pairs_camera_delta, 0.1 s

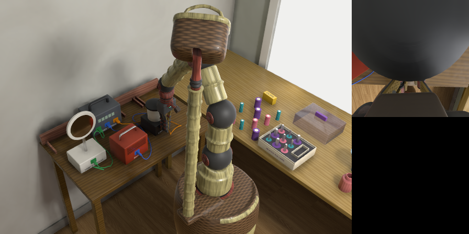R -50 52 2066, -1 76 65, 69 -46 56, 12. Base. Camera 2221, 2 -76 -65

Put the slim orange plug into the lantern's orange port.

position x=-2 y=+1 z=+0 rotation rx=+3.5 ry=+2.1 rz=-2.4 grip=-5 | base forward=+0 left=+0 turn_left=+0.0
